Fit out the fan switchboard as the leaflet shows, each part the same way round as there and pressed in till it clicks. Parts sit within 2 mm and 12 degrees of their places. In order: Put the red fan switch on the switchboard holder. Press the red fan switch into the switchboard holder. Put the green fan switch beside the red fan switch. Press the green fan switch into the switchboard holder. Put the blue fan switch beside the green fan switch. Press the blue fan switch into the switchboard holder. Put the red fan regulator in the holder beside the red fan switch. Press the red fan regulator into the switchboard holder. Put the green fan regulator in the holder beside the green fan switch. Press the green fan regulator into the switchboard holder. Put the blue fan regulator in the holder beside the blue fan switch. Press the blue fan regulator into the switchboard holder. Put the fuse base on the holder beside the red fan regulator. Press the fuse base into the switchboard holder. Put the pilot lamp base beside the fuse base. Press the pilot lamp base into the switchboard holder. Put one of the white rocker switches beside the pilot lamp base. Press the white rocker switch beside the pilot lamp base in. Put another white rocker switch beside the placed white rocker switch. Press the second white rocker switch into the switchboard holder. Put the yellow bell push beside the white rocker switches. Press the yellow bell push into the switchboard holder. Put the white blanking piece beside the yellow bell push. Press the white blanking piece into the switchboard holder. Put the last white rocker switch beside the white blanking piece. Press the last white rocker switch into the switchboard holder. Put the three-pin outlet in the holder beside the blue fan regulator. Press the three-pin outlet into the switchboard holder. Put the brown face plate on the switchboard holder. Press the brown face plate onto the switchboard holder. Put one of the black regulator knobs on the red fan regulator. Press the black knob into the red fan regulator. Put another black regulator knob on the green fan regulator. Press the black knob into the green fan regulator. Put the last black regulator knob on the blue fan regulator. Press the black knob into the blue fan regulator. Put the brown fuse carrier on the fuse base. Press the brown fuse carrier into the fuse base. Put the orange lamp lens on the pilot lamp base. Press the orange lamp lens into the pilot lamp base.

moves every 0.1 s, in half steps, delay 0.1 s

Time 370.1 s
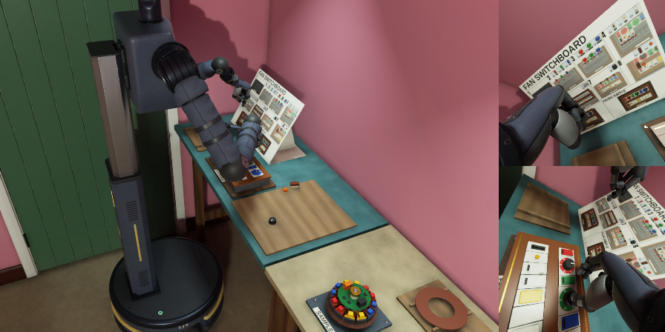C534 R512741624500600499510501600037t515520624i523571625m506571625r490540566l479539560e499688522 L505714683500600500414500450000t521456580i518454624m506456575r490460566l478461560e410694689

R501476497
R501462493504502500500t500501500
R508468459502518499500t500497500
R515484423500536500500
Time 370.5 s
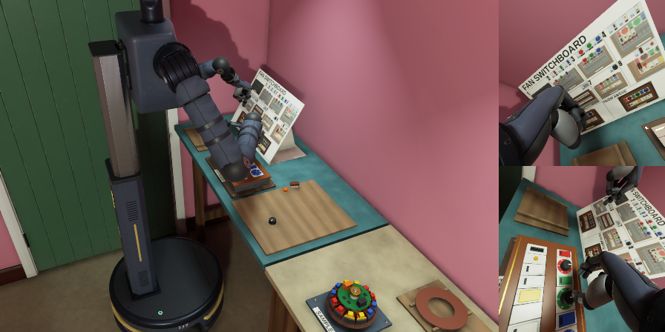C534 R513737623500600500510500599032t514525624i523572625m506572625r490540566l479539560e499687520 L506714684500600500414500450000t521456580i518454624m506456575r490460566l478461560e410694689

R522494400500548500500
R525496392500552500500t501499500
R526498389500554500500
R526500389500554500500
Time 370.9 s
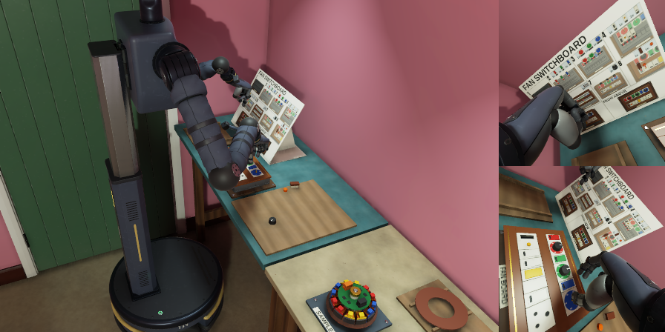C534 R517734603500600500542500591036t514522624i523572625m506572625r490540566l479539560e490683503 L505714683500600500413500450000t521456580i518454624m506456575r490460566l478461560e410694689

R526502389500554500500
R526502389497554499500
R526502387497552499500
R526502387500554500500
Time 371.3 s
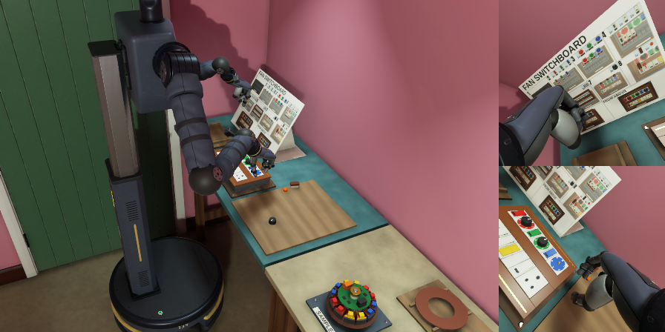C534 R523734579500600500574500567036t515522624i523572625m506572625r490540566l479539560e478674487 L505714684500600500414500450000t521456580i518454624m506456575r490460566l478461560e410694689

R526508389500554500500e456460461
R527516391498554501500
R525528392497554499500
R523538397497552499500
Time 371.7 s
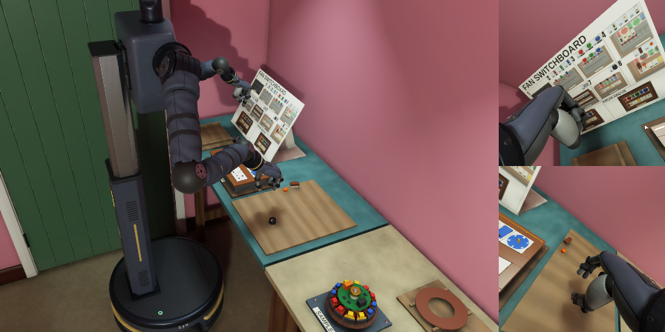C534 R529735555500600501594500533036t515522624i523572625m506572625r490540566l479539560e468665478 L505714683500600500414500450000t521456580i518454624m506456575r490460566l478461560e410694689

R518538419498542501500
R511530447498530501500
R505518473498516501500
hold
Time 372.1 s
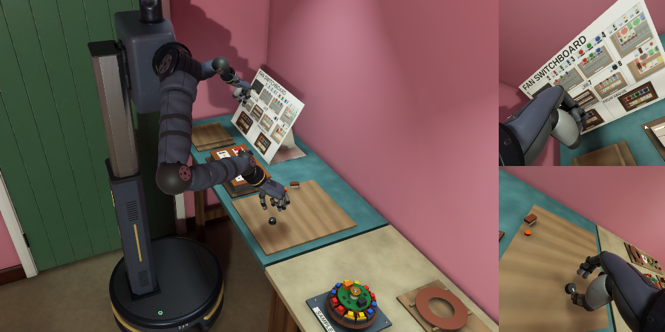C534 R533742538500600501600500502036t515522624i523572625m506572625r490540566l479539560e459667478 L505714683500600500414500450000t521456580i518454624m506456575r490460566l478461560e410694689

hold
hold
R501522502
R502542504e499524518
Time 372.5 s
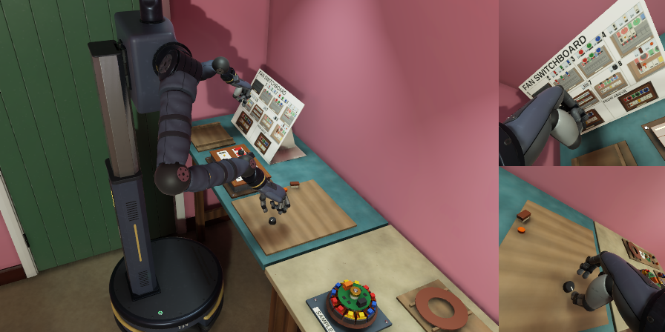C534 R533743536500600500600500500036t515522624i523572625m506572625r490540566l479539560e458667479 L505714684500600500414500450000t521456580i518454624m506456575r490460566l478461560e410694689

R501546502e499524518
R500538500e496520515
R502528499e497516512
R500518500e497510508
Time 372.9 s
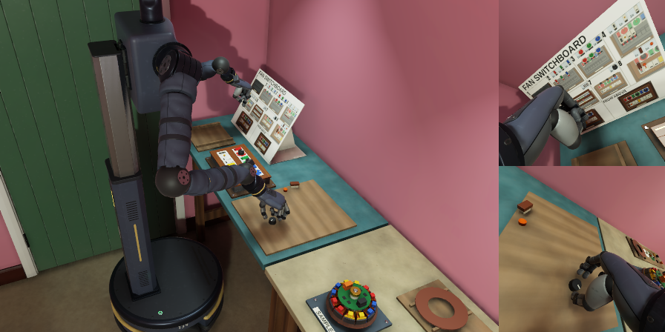C534 R533752537500600500600500500036t515522624i523572625m506572625r490540566l479539560e457672482 L505714683500600500414500450000t521456580i518454624m506456575r490460566l478461560e410694689

R500508500e500504504
hold
R500500500
hold
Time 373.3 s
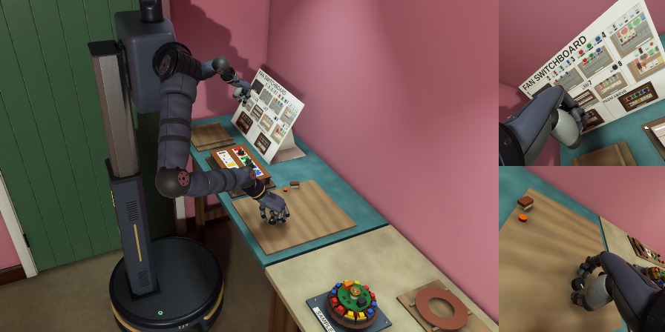C534 R533755537500600500600500500036t515522624i523572625m506572625r490540566l479539560e457673483 L505714683500600500414500450000t521456580i518454624m506456575r490460566l478461560e410694689

Rt500504500i500497500m500496500
Rt500512500i500489500m500488500
Ri500489500m500489500
Rt500503499i500499499m500498499
Rt500507498i500499499m500498498r500500498l500501498
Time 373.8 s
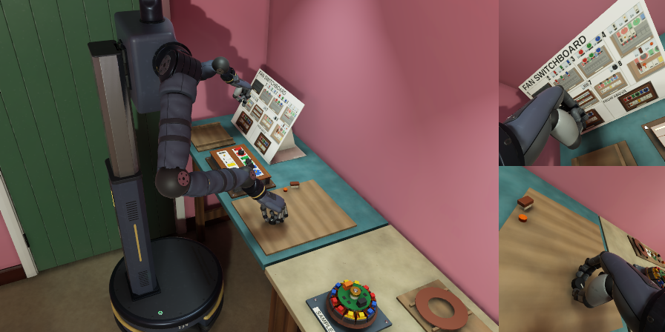C534 R533755537500600500600500500021t515529625i524564626m506564626r490540566l479539560e457674483 L505714683500600500414500450000t521456580i518454624m506456575r490460566l478461560e410694689

Rt501511497i499498499m500496498r500500497l501500497
R500498500t501510497i499496499m500495498l501501497
R500484500i499495499m500494498r500500497l501501497
R500468500t500509498i500494499m500493498r500500497
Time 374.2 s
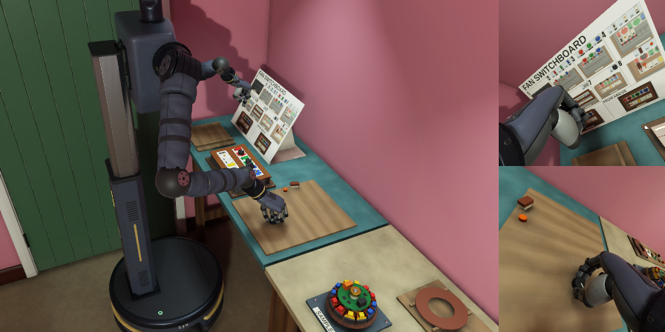C534 R533754537500600500600500500020t516531624i523565625m506565625r490540563l479539557e457673483 L505714683500600500414500450000t521456580i518454624m506456575r490460566l478461560e410694689

R500452500m500494498r500500497l500500498
R497444503500496500500r500500497l500500498
R496452520500474500500
R491468537500452500500i499496499r500501497l500501498
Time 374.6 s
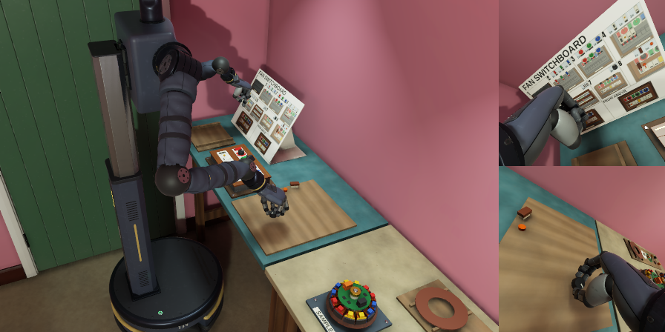C534 R533745537500600500600500501019t515530624i524564625m506564625r490540560l479540554e458668479 L505714683500600500414500450000t521456580i518454624m506456575r490460566l478461560e410694689

R490476551500438500500e571438472
R489480558500430500500
R488482560500428500500r499501499l500501498
R486486561501428502500
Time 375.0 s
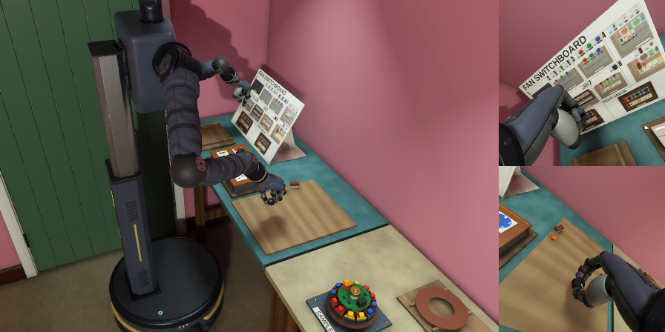C534 R531739547500600499590500544019t515530624i524564625m506564625r490541557l479541552e472656474 L505714683500600500414500450000t521456580i518454624m506456575r490460566l478461560e410693689

R487490563501428502500
R486494561503428501500r500501499
R488498560503430501500
R490500560500432500500
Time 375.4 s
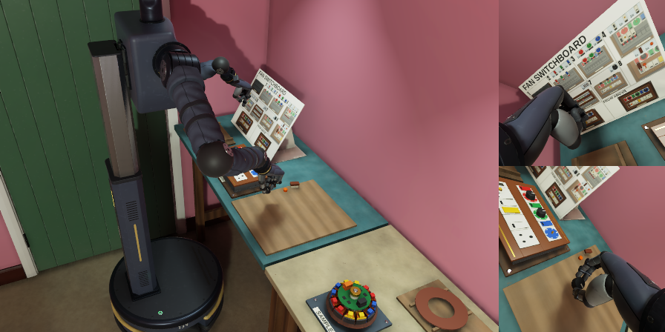C534 R528737561500600499554501584019t515530624i524564625m506564625r490542556l478542551e489649476 L505714684500600500414500450000t521456580i518454624m506456575r490460566l478461560e410693689

R489500562500430500500
R486500566503428501500e544538544
R486498566503428501500
R486498566501426502500
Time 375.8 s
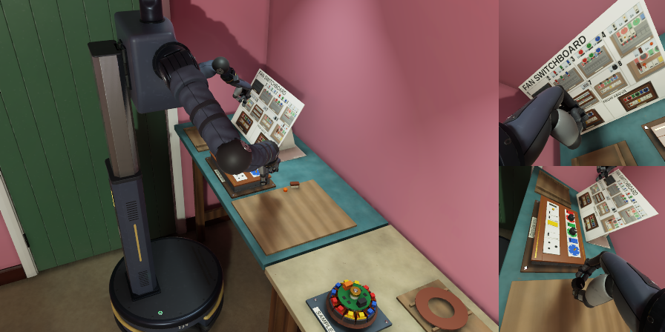C534 R525737574500600499505501600019t515530624i524564625m506564625r490542556l478542551e500654484 L505714683500600500414500450000t521456580i518454624m506456575r490460566l478461560e410694689

R486498566500426500500
R486500566500428500500
R485502564500428500500
R486500561500430500500
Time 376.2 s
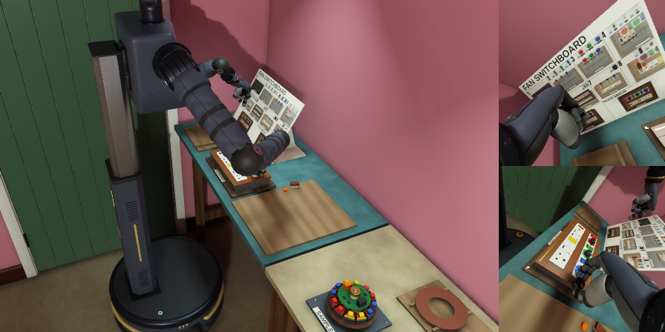C534 R522737588500600499452501588019t515530624i524564625m506564625r490542556l478542551e509665499 L505714683500600500414500450000t521456580i518454624m506456575r490460566l478461560e410694689

R489500549500444500500
R493502534500462500500
R497512517500480500500
R498520505
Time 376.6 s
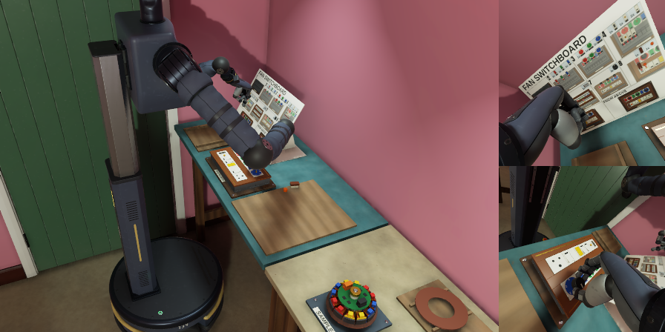C534 R520737598500600500420500560019t515530624i524564625m506564625r490542556l478542551e516670515 L505714684500600500414500450000t521456580i518454624m506456575r490460566l478461560e410694689

R499516498
R500506500500500500500
Rt500510497m500496499r500501500
hold
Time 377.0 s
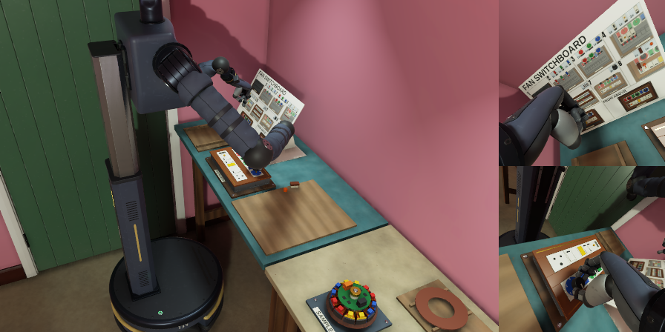C534 R519740599500600500418500558019t515530624i524564625m506564625r490542556l478542551e516672517 L505714683500600500414500450000t521456580i518454624m506456575r490460566l478461560e410694689

R499500498
R499508498
R499514498
R500514500
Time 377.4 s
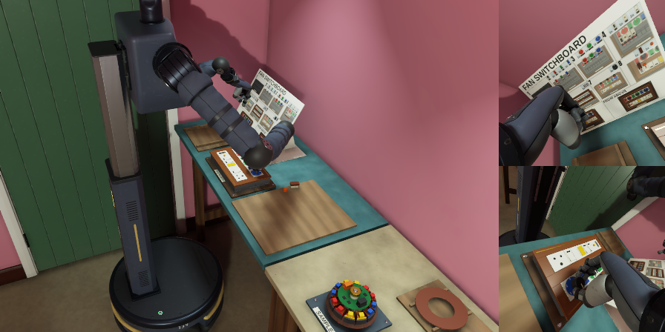C534 R519741599500600500418500558019t515530624i524564625m507564626r490543556l478542551e516672517 L505714684500600500414500450000t521456580i518454624m506456575r490460566l478461560e410694689

R503510501
R500510500
R500508500
R500504500
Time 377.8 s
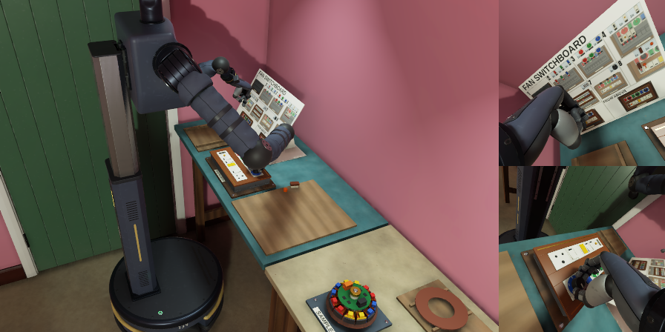C534 R520744599500600500418500558019t515530624i524564625m507565626r490543556l478542551e515673518 L505714684500600500414500450000t521456580i518454624m506456575r490460566l478461560e410694689

R500502500
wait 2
Rt501505499i500497499m500497499
Rt500501500i500499500m500499500
Rt500499500i500501500m500501500
Rt500498500i500503500m500503500
Rt500497500i500504500m500504500
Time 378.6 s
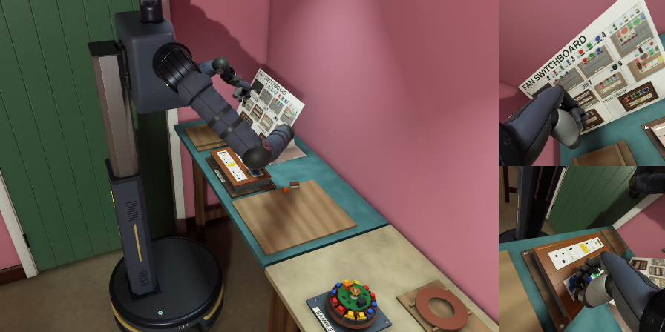C534 R520744599500600500418500558022t515528624i524565625m507565626r490543556l478542551e515673518 L505714684500600500414500450000t521456580i518454624m506456575r490460566l478461560e410694689

Rt500494500i500506500m500506500r500499502l500499501
Rt500495500i500504500r500498503l500498504
Rr500497505l501498506
Rr500499506l500500504
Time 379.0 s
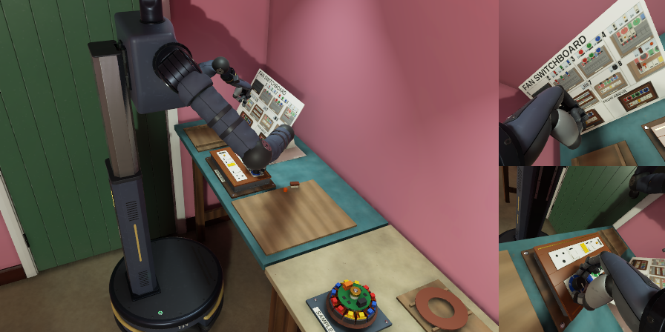C534 R520744599500600500418500558033t515523624i524571625m507571626r490541559l478540553e515673518 L505714684500600500414500450000t521456580i518454624m506456575r490460566l478461560e410694689

Rl500500502
R500496500r500500504l500500502
R500488500r500500502
R500482500r500500502
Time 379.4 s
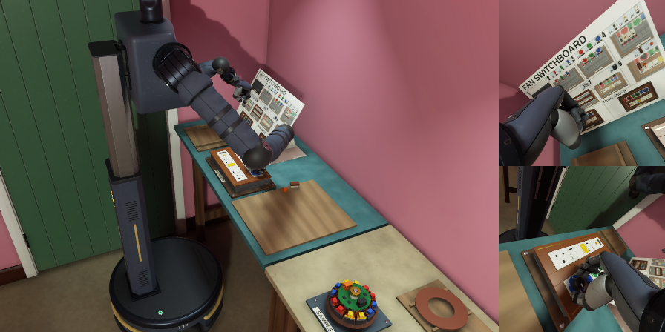C534 R520744599500600500418500558034t515523624i524571625m507572626r490540564l478540557e515673518 L505714684500600500414500450000t521456580i518454624m506456575r490460566l478461560e410694689

R500478500r500500501l500500502
R492482506
R472490520
R465500525l501499501
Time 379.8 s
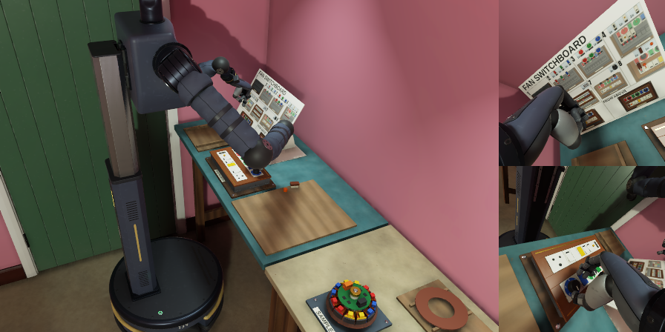C534 R518740600500600500419500558034t515523624i524571625m507572626r490540566l478540559e516672517 L505714683500600500414500450000t521456580i518454624m506456575r490460566l478461560e410694689

R478506514
R494510505
R498516501
R498520501
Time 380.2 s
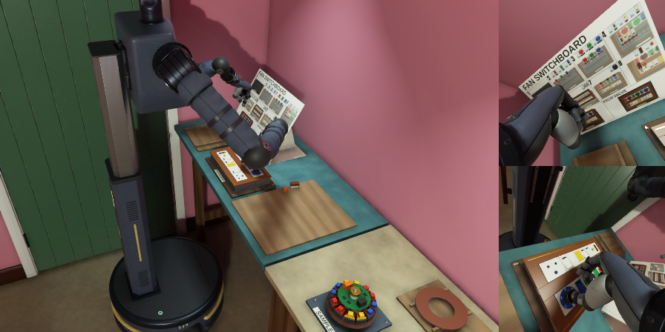C534 R514741603500600500418500558034t516522624i524571625m507572626r490540566l479539560e515674519 L505714684500600500414500450000t521456580i518454624m506456575r490460566l478461560e410694689

R496526500
R497526499
hold
R498526496502498504500t498503501
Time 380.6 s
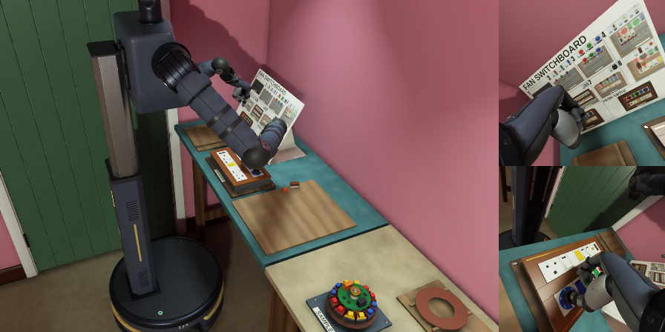C534 R514741604502600499419502558036t516520624i524571625m507572626r490540566l479539560e515674520 L505714683501600500414500450000t521456580i518454624m506456575r490460566l478461560e410694689

hold
R498526496t497503501
R498520496t498505500i500498500m500496500
R498506496t498502500i500499500m500498500
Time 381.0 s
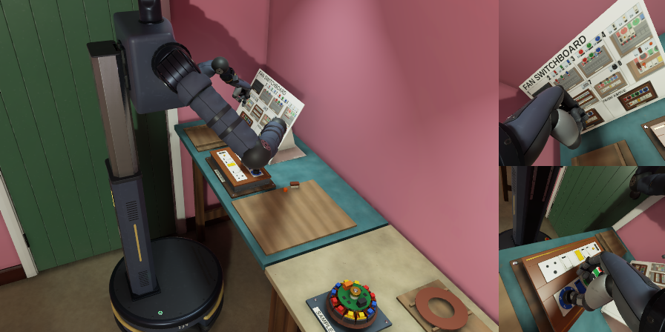C534 R514741604503600499418503558036t517520625i524571625m507572626r490540566l479539560e515674520 L505714683500600500414500450000t521456580i518454624m506456575r490460566l478461560e410694689

R498488496t499507499i499497500m500496499r500500499l500500499e503490492
R499468498t500511498i499495499m500495498r500500497l500500497
R515462495503508501500t501512498i499494499m499494498l501500497
R546476486501526502500t501509498i500495499r500500497
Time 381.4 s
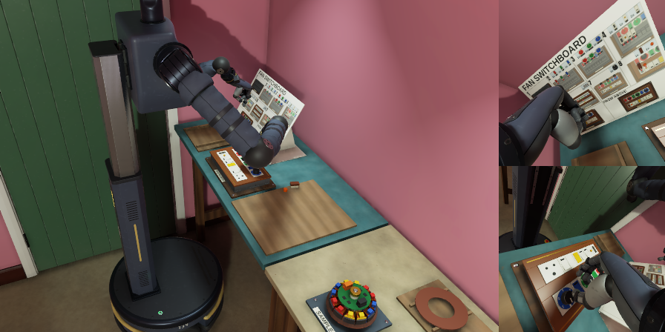C534 R514737603501600500418501558023t515529623i523566625m507566624r490540564l479539558e516672519 L506714684500600500414500450000t521456580i518454624m506456575r490460566l478461560e410694689

R577488476501540502500t500495501i501503501m500503501r500500502l500500502
R593494468501548502500r500500502l500500502
R600500468500550500500t499492502
R600506468500552500500r500500502l500500501
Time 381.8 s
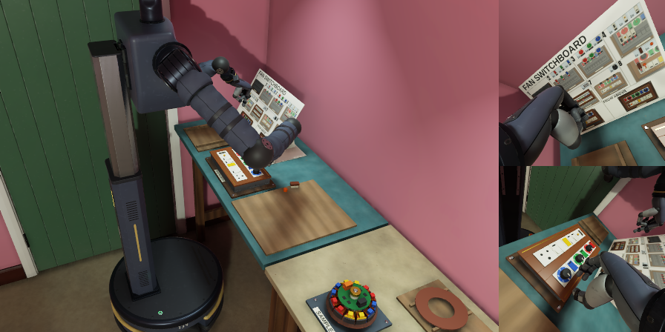C534 R531734598500600500440500580025t515527624i524567625m506567625r490540565l479539559e516669513 L505714684500600500414500450000t521456580i518454624m506456575r490460566l478461560e410694689

R596516469500552500500r500500501
R592530471499552498500
R580538477501546497500
R558536482501534497500
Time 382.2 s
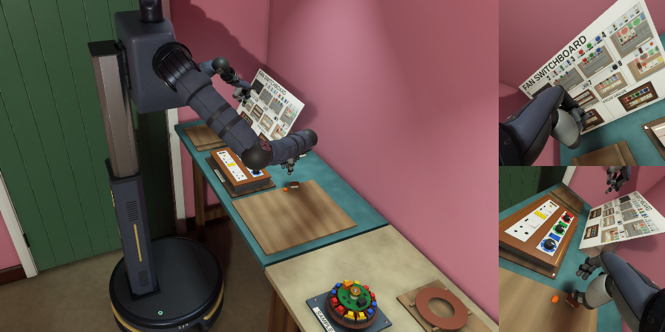C534 R552739591499600500475500597028t515525624i524568625m506568625r490540566l479539560e515668510 L505714684500600500414500450000t521456580i518454624m506456575r490460566l478461560e410694689

R534524489499522498500
R514510496
hold
R498500501
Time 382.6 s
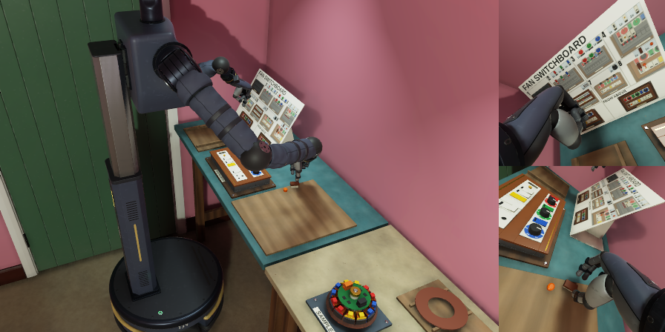C534 R558743589500600500488500599028t515525624i524568625m506568625r490540566l479539560e514670511 L505714683500600500414500450000t521456580i518454624m506456575r490460566l478461560e410694689

hold
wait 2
R498502501
hold
hold
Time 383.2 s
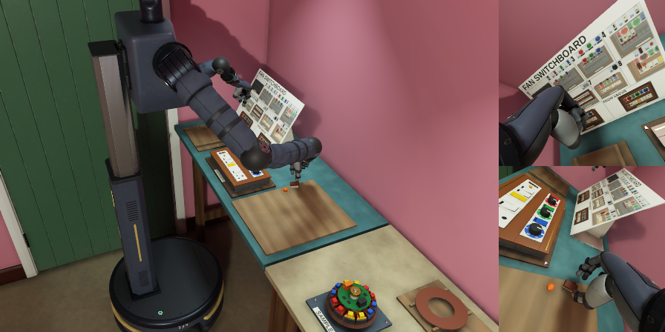C534 R558743589500600500488500599028t515525624i524568625m506568625r490540566l479539560e514670511 L505714683500600500414500450000t521456580i518454624m506456575r490460566l478461560e410694689

hold
R500526500
R498550501e498516519
R498548501
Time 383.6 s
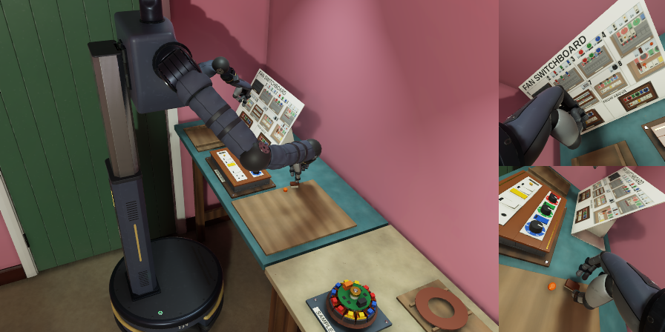C534 R558747589500600500488500599028t515525624i524568625m506568625r490540566l479539560e514671512 L505714683500600500414500450000t521456580i518454624m506456575r490460566l478461560e410694689

R501528502
R500514500
hold
hold
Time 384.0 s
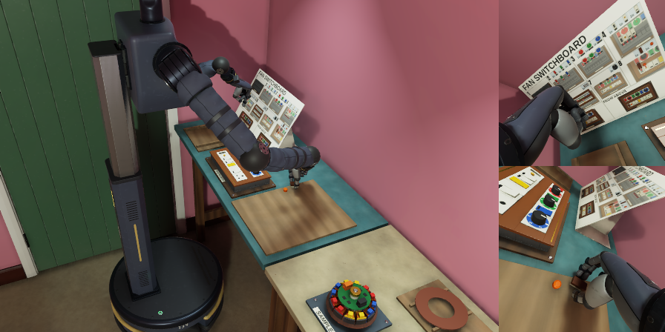C534 R558753590500600500488500599028t515525624i524568625m506568625r490540566l479539560e513673515 L505714684500600500414500450000t521456580i518454624m506456575r490460566l478461560e410694689

hold
hold
hold
R500498500
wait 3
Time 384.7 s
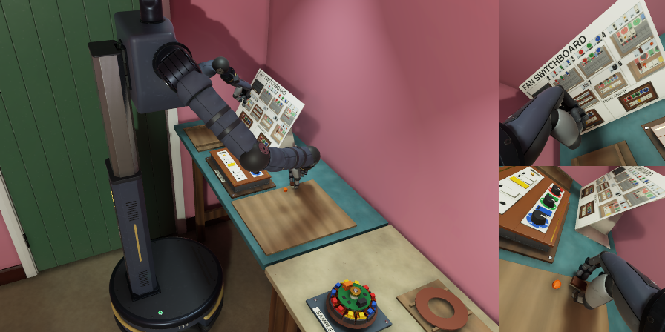C534 R558753590500600500488500599028t515525624i524568625m506568625r490540566l479539560e513673515 L505714683500600500414500450000t521456580i518454624m506456575r490460566l478461560e410694689

Rt500509500i500491500m500492501
Rt500503499i500498499m500499500
Rt501512497i499494498m500495498r500500498l500501499
Rt500504500i500495500m500494500r499500500l501500500
Rt500501501i500498501m500496501r500500501
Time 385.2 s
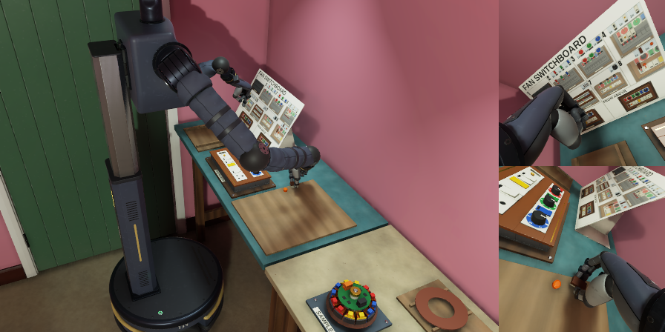C534 R558753590500600500488500599015t515533623i524563624m506563624r490540565l479539559e513673515 L505714684500600500414500450000t521456580i518454624m506456575r490460566l478461560e410694689

Rt500499500i500501500m500501500r500500501
Rt501512495i499499498m500498497r500500498l500500498
Rt502522492i498493497m499493496r500500497
R500492500t502521492i498490497m499491496r500500497l501500497
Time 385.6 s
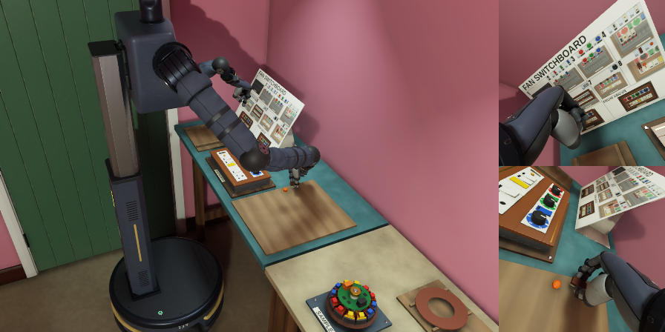C534 R558753589500600500488500599013t516534623i524563625m507562624r490540565l479539559e513673515 L505714684500600500414500450000t521456580i518454624m506456575r490460566l478461560e410694689

R500476500i498488497m499489496r500500497l501500497
R500458500i499487496m500488495r500500497
R500446500t502519493r500500497l500500498
R483444510500498500500r500500497l500500498
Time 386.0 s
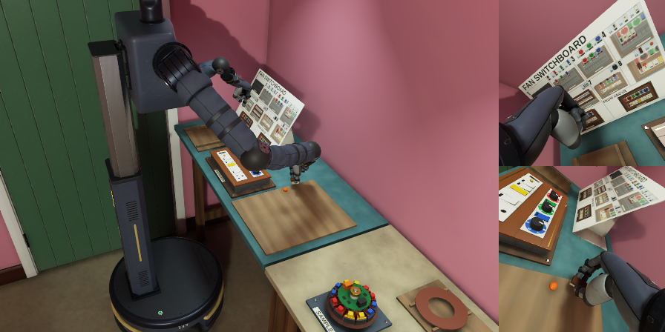C534 R558746590500600500488500599012t516535623i523562625m506562624r490540561l479539555e514671513 L505714684500600500414500450000t521456580i518454624m506456575r490460566l478461560e410694689

R455450527497494499500
R428462544494490496500t502521492i498489496m499490496r500501498l500501498
R413472555493490494500
R406482558493490494500
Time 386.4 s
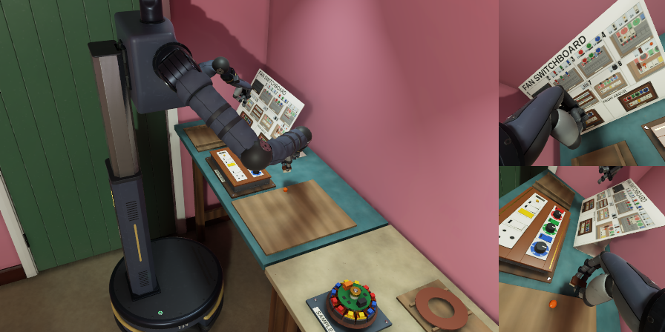C534 R547737596503600497483504598012t516535623i524561625m507562624r490540558l479540553e514667509 L505714683500600500414500450000t521456580i518454624m506456575r490460566l478461560e410694689

R404492559494488496500r499501498l500501499
R404498559494488496500
R404500559495488494500
R402500560495488494500m499489495r500502499l500501499
